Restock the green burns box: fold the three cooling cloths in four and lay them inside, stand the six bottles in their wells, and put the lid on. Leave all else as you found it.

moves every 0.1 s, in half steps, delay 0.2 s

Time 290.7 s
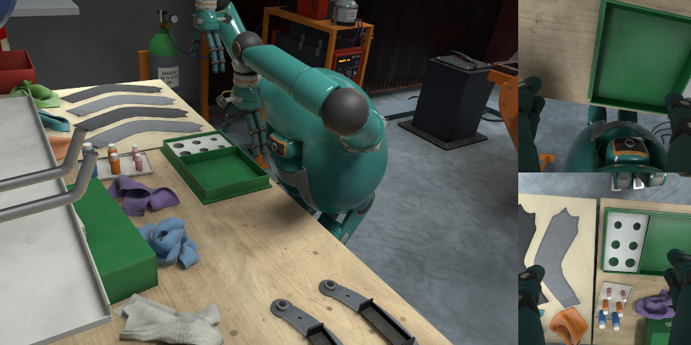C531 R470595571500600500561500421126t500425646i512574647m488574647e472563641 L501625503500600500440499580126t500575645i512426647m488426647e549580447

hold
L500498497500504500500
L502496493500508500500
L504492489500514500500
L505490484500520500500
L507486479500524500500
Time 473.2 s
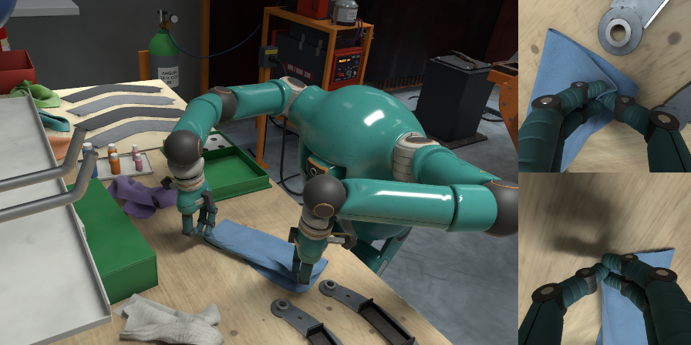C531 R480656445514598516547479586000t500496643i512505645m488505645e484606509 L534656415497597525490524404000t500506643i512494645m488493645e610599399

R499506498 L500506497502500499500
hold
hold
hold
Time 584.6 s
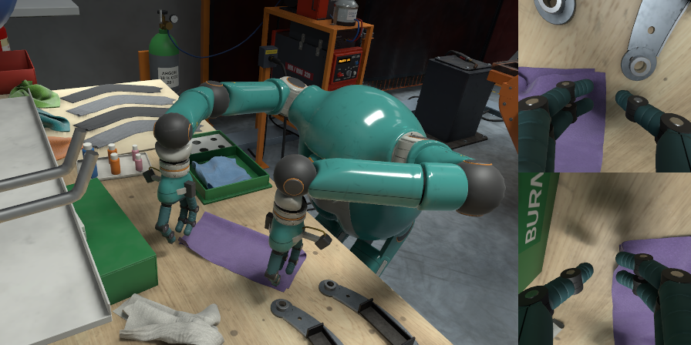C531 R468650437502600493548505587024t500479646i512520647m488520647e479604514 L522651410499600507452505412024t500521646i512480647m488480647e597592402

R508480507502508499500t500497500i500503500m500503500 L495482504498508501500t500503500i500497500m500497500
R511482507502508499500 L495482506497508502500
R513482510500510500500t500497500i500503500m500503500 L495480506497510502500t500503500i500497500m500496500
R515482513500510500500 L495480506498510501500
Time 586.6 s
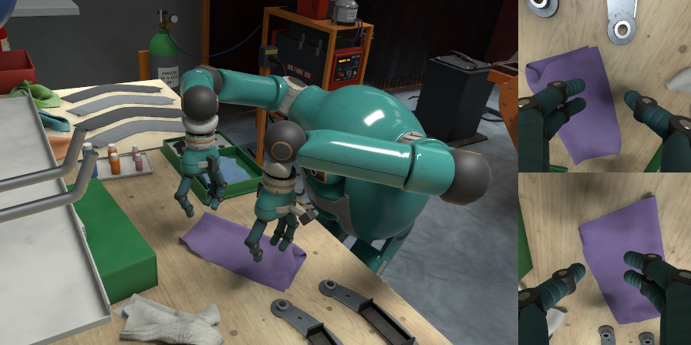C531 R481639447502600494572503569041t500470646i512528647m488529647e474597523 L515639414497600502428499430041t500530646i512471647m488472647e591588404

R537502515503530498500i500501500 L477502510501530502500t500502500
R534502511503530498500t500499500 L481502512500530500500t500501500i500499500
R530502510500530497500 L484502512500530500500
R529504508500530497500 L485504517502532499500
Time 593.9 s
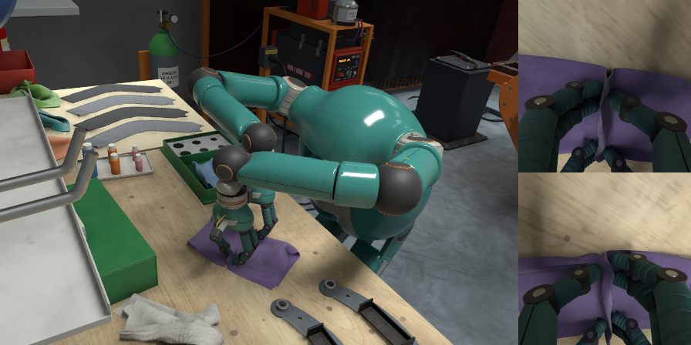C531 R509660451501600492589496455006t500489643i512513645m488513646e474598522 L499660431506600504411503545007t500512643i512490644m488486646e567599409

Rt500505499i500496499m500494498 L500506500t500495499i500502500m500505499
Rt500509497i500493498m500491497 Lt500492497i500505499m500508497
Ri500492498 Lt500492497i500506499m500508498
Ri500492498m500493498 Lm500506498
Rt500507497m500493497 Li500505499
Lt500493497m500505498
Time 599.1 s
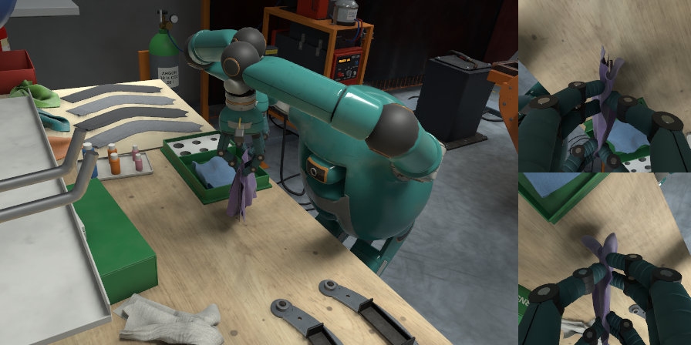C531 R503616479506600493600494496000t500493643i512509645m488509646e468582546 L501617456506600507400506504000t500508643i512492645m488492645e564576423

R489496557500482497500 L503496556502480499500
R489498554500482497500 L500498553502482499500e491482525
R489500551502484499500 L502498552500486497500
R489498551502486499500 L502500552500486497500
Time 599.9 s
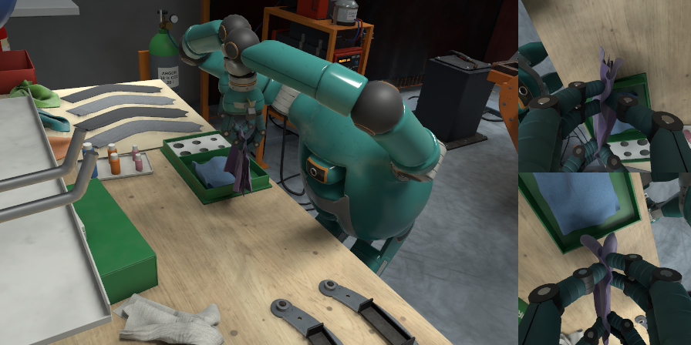C531 R498615501509599495598492519000t500493643i512509645m488509646e462586565 L502616479507599509402509481000t500508643i512492645m488492645e559571432

R489502551503486498500 L502502554502486499500m500506498
R491502550503486498500 L503502553502486499500
R491502550500486497500 L500502553500486497500
R491502550500486497500 L499502554500486497500t500492497
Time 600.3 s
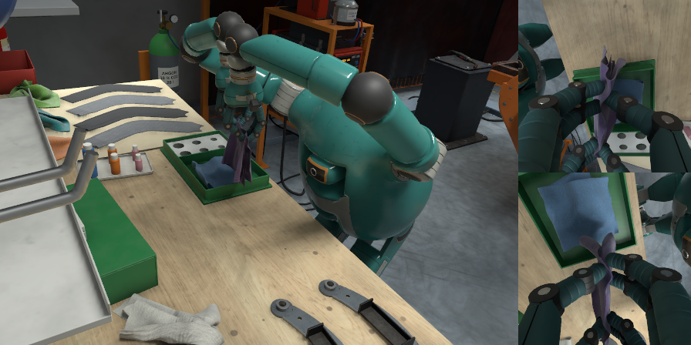C531 R495615514512599497595490531000t500493643i512509645m488509646e462588578 L502616492508599511406511469000t500508643i512492645m488492645e555569439

R491504550502486499500 L500504556502486499500
R492504552502486499500 L502504554502486499500
R492504549500486497500 L500504553502486499500
R493504546500486497500 L499506551502488499500i500507498
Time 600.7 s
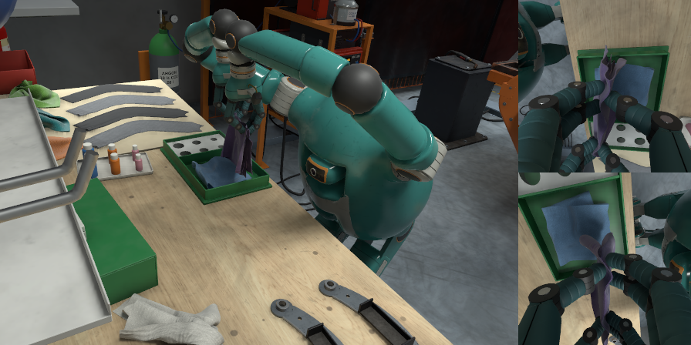C531 R493616524513599499591488540000t500493643i512509645m488509646e462590586 L502617503508599512409512460000t500508643i512492645m488492645e552567445

R493506541502488499500 L500506546500490497500e481508525
R495506532502492499500 L501504534500492497500e481512518
R496504521502494499500 L501504524500494500500i500507497m500506498
R497502510m500492497 L500502513501496502500
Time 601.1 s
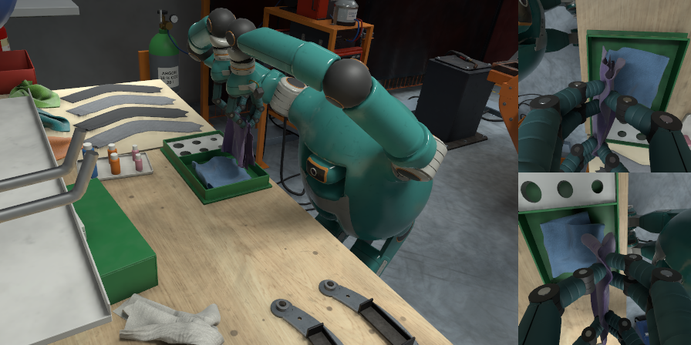C531 R492617533515599500587487548000t500493643i512509645m488509646e464592597 L502618513509599513413514453000t500508643i512492646m488492645e549567452

R500500503
Lt500491496
hold
hold
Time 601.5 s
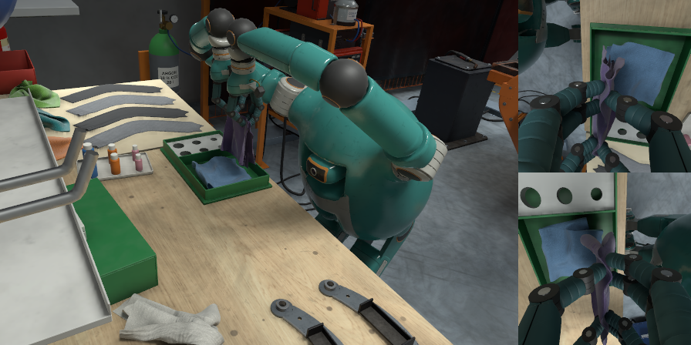C531 R491618535515599501586486550000t500493643i512509645m488509646e465593600 L502618516508599513414514450000t500508643i512492645m488492645e548568453

hold
hold
hold
hold
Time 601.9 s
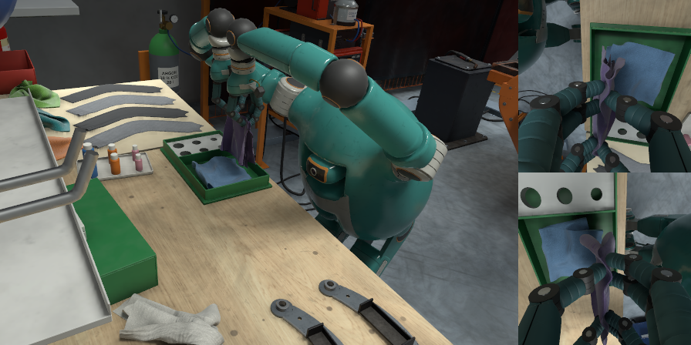C531 R491618535515599501586486550000t500493643i512509645m488509646e465593600 L502618516508599514414514451000t500508643i512492645m488492645e548568453

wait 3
R500506500 L500506500500500497500
R500512500500500497500 L500512500
R501518502501500494500 L503518500502500496500
R503522500502500493500 L503522500502500496500m500507497
R504522502504500495500 L506524501502500493500
R507520502504500495500 L508522504502500493500
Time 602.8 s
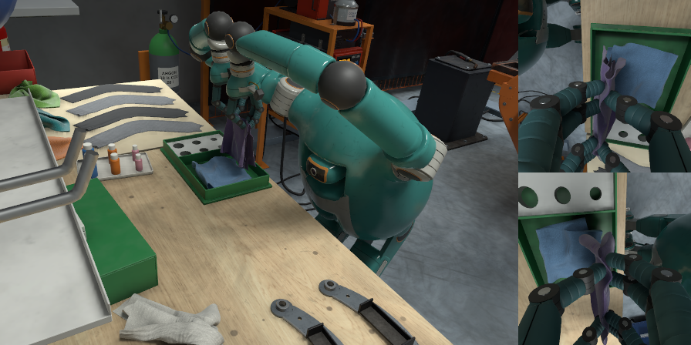C531 R491620535517599501585485550000t500493643i512509645m488509646e465594601 L502620516510598514414516451000t500508643i512492645m488492645e547569453

R511514504502500493500 L512516506504498495500
R515510509502500493500 L516508508502498496500
R523504513502500496500 L521504511502500496500
R527502515502500496500 L527504515502500496500
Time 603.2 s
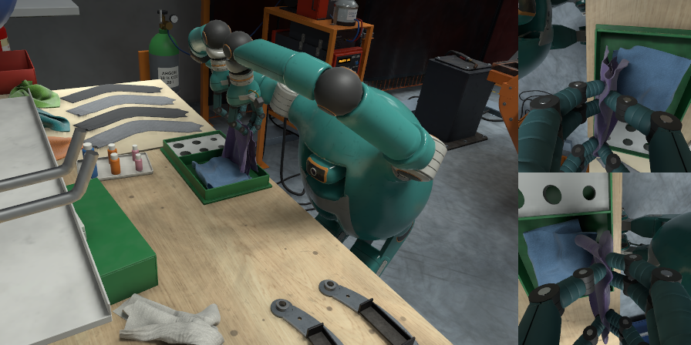C531 R493624536522598504585479549000t500493643i512509645m488509646e465595601 L504625517515598516416521451000t500508643i512492645m488492645e545572452

R525504513502500496500 L527504515504500495500
R521506511504500495500 L520504512
R511512507 L511512507502500496500
R502518503 L504518502
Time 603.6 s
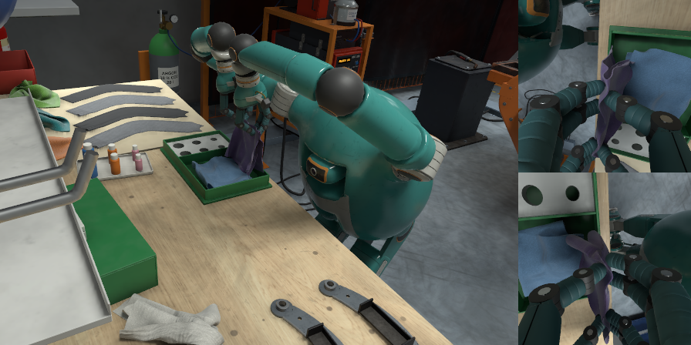C531 R498625539525597505584476549000t500493643i512509645m488509646e466595604 L510626520518597518416525451000t500508643i512492645m488492645e546571451

R496520498498500501500 L496520498498500501500
R491516495498500504500 L491516495498500504500
R484510492496500505500 L485510491496500505500
R479506489496500505500 L479508486498500507500
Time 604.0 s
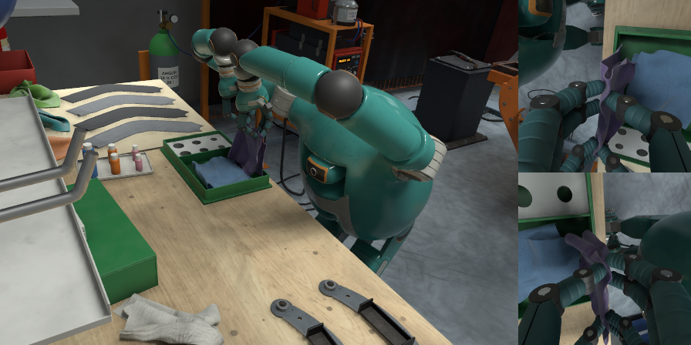C531 R499629540526596506584475549000t500493643i512509645m488509646e467596605 L511629520519596518417526451000t500508643i512492645m488492645e545573450

R476506486498500507500 L475506487498500507500
R475506484496500508500 L473506485495500506500
R477508487496500508500 L476506486495500506500
R479508489496500508500 L479508489496500508500
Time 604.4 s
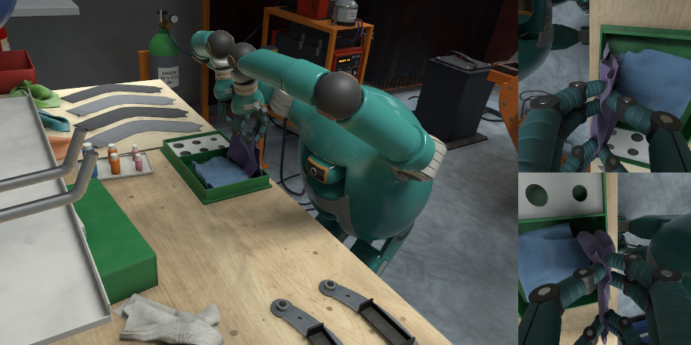C531 R495630537521598504585479549000t500493643i512509645m488508646e466597604 L506631518515598517416521451000t500508643i512492645m488492645e545573450

R480510490496500508500 L481510489496500508500
R481512489495500506500 L481514489496500508500
R483516491495500506500 L481516489496500508500
R483516491496500508500 L483516491495500506500
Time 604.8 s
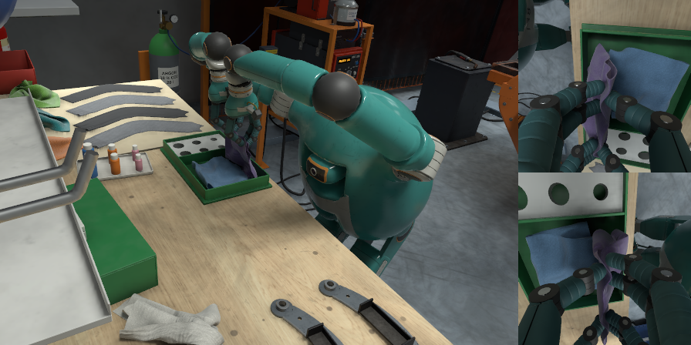C531 R490632534516599501586486550000t500493643i512509645m488508646e465597603 L501633515509599513415515450000t500508643i512492645m488492645e544574450

R483516491496500508500 L484516489495500506500
R483518491496500508500e502500506 L484516489496500508500
R483518491496500508500e502500506 L484518489496500508500
R484518492495500506500e502504506 L483518491496500508500
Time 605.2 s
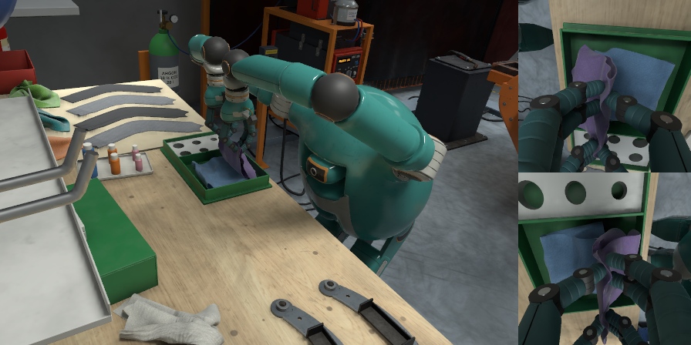C531 R486636532511599498586492550000t500493643i512509645m488508646e465598604 L497636513504599510414509450000t500508643i512492645m488492645e544574451

R485518491495500506500e501504504 L483518491496500508500
R484518492496500508500e500504500 L484518492495500506500
R484516489496500508500e500502500 L485516491495500506500
R483516491495500509500 L484516489496500508500
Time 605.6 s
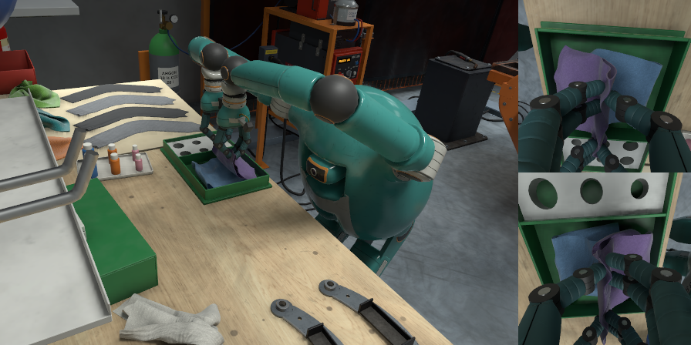C531 R482640530506600495587498550000t500493643i512509645m488508646e466599605 L494640510498600507414502450000t500508643i512492645m488492645e543575450

R484516492495500509500 L484516489496500511500
R485518491495500509500 L484518492495500509500
R485518491495500509500 L484518492495500509500
R484518492495500509500 L484518492495500509500e501496504
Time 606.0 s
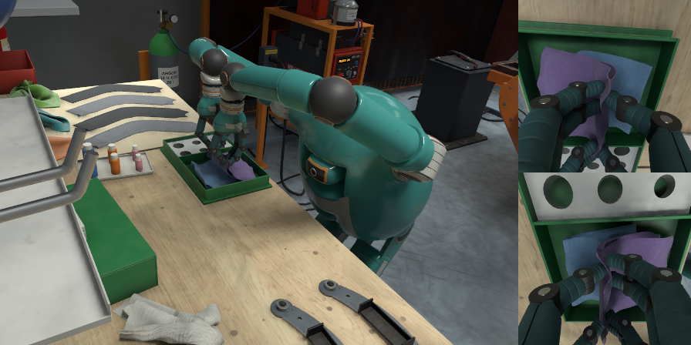C531 R478644527498600491586506550000t500493643i512509645m488508646e466600605 L490645508491600503414494450000t500508643i512492645m488492645e543576451

R484518492495500509500 L484518489495500509500e501494504
R485518491495500509500 L485518491495500509500
R485518491495500509500 L485518491495500509500
R485518491495500509500 L485518491495500509500
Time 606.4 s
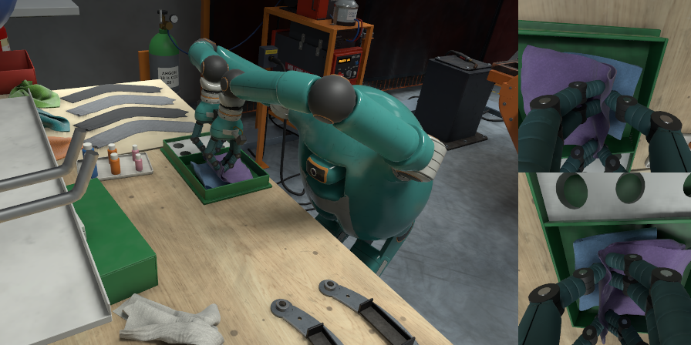C531 R475647526492599487586513550000t500493643i512509645m488508646e466600606 L486648506486599499414487450000t500508643i512492645m488492645e543575452

R487516493496500508500 L485516491496500508500
R488516494496500508500 L488514491496500508500
R491512495496500505500 L491512495498500507500
R492508496498500504500 L492508496498500504500
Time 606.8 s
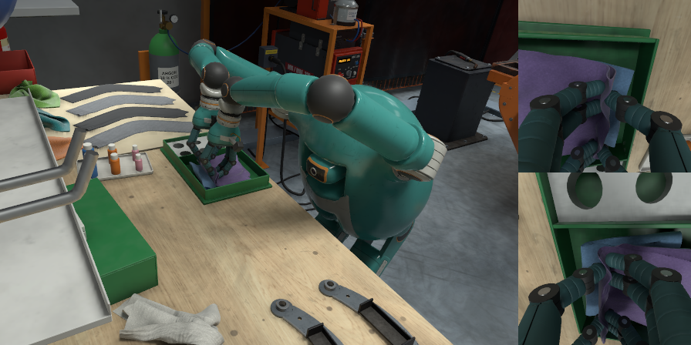C531 R471652523485597483585521549000t500493644i512509645m488508646e466602606 L483652504479598495416479451000t500508643i512492645m488492645e542576452

L496506498498500501500
R500502500498500501500
hold
R500500500
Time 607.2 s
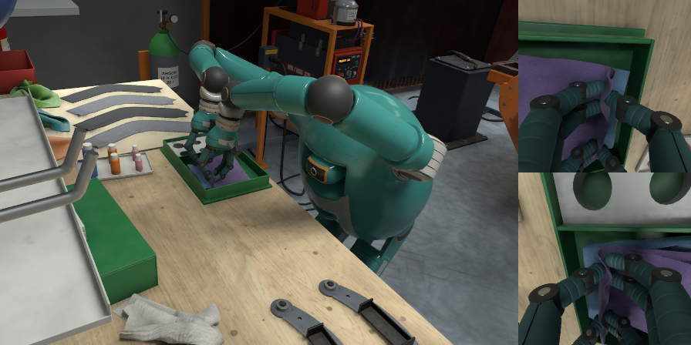C531 R470653523483597482584524549000t500493644i512509645m488508646e466602607 L481654503476597494416476451000t500508644i512492645m488492645e542576452

hold
Rt500508496i500494498m500493497 Lt500492497m500506498
Rt500502499i500499500m500498499 Lt500498499i500501499m500501499
R500502500t500492501i500506501m500506500 Lt500507501i500493501m500493501
Rt500487502i500510501m500510501 L500502500t500512501i500489501m500489501
R501502502502500499500t500487502i500510501m500511501 Lt500512502i500489501m500489501
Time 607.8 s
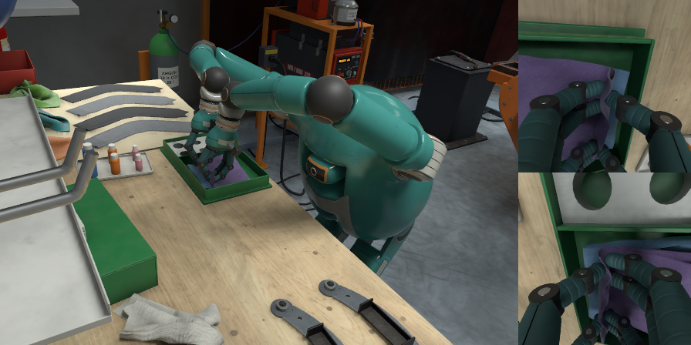C531 R470654523482597481584525548000t500492644i512510646m488509645e466602607 L481654503476597494416476451001t500509644i512491645m488491645e542576452

R501502502t500492501m500507501 L503502500i500493501m500493501
R500502500t500497500i500503500 Lt500503501
L501502502
R502502499
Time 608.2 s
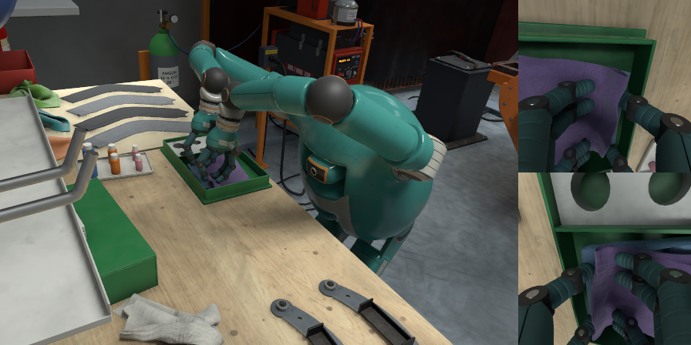C531 R470654523483597482584524549022t500480645i512519646m488518646e466602607 L482654503476597494416476451022t500520646i512481647m488481646e542576452

hold
R501502502 L500502500
hold
R500500500
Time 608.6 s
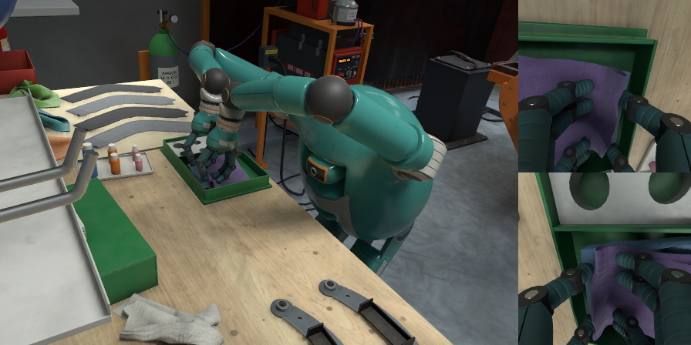C531 R470654523483597482584524549022t500480645i512519646m488519646e465602606 L482655503476597494416476451023t500521646i512481647m488481646e542576452

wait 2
R498494501 L500494500
R498486501502500499500 L500488500
R498478501 L500478500502502499500
R498474501500500497500 L500472497503502498500
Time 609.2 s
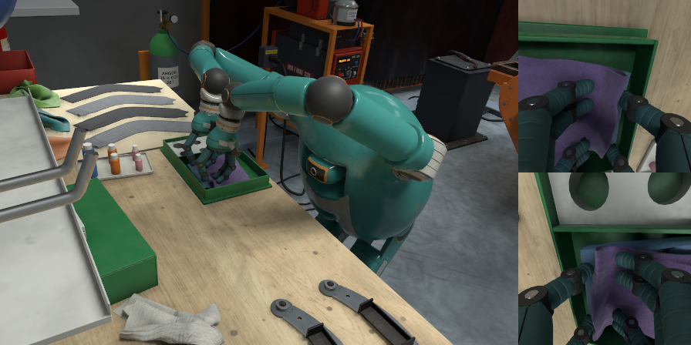C531 R470654523483597482584524549022t500480645i512519646m488519646e466602607 L482654503476597494416476451023t500521646i512481647m488481646e542576452

R498470501502500496500 L500470497503500498500
R498468501502500496500t500498500i500502500m500502500 L500468497502500496500t500501500i500498500m500498500
R499468498502500496500 L501466494502500496500
R499466498504500495500t500497500i500503500m500504500 L501466494504500495500t500503500i500497500m500497500
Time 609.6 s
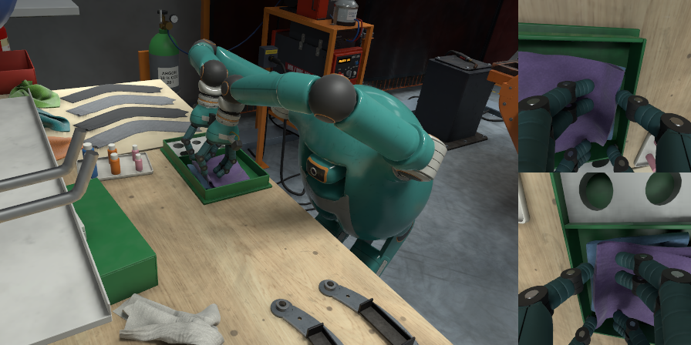C531 R470648523485597483585522549022t500480645i512519646m488519646e466601606 L482649503477597496415478451023t500521646i512481647m488481647e543575451

R500466497504500495500 L504468492504500495500
R500468497504500495500t500497500i500503500m500504500 L507468489504500495500t500503500i500497500m500497500
R502468496504500495500 L509468488504500495500t500503500i500497500
R502470496504500495500t500496500i500504500m500503500 L509470485501500494500t500503500i500497500m500497500
